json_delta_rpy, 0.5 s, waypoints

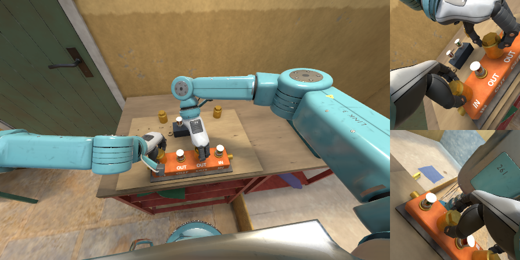R 400 -61 117, 0 -2 -100, -99 -16 0, 40, tips 14 20 124, 24 74 125, 7 74 125. L 399 89 116, 0 1 -100, -96 27 0, 39, tips 16 -20 124, 24 -74 125, 6 -74 125. Base. Head -8 51. Camera 159 -10 537, 62 -8 -78, -13 -99 0

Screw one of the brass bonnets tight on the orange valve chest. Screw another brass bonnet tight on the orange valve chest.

{"right": {"position": {"x": -0.7, "y": -1.0, "z": -0.6}, "rotation": {"roll": 0.0, "pitch": 0.4, "yaw": -54.3}, "grip": 0.24, "thumb": {"thumb_x": 2.8, "thumb_y": 14.3, "thumb_z": -3.1}, "index": {"index_x": -1.0, "index_y": -7.6, "index_z": -1.2}, "middle": {"middle_x": -1.0, "middle_y": -6.7, "middle_z": -1.3}}, "left": {"position": {"x": 0.1, "y": 0.3, "z": -0.1}, "rotation": {"roll": -0.2, "pitch": 0.2, "yaw": -54.6}, "grip": 0.24, "thumb": {"thumb_x": 0.0, "thumb_y": -14.0, "thumb_z": -2.0}, "index": {"index_x": -1.0, "index_y": 7.0, "index_z": 0.0}, "middle": {"middle_x": 0.0, "middle_y": 7.0, "middle_z": -1.0}}, "base": {"forward": 0.1, "left": 0.0, "turn_left": 0.0}, "head": {"pan": 0.1, "tilt": 0.0}}
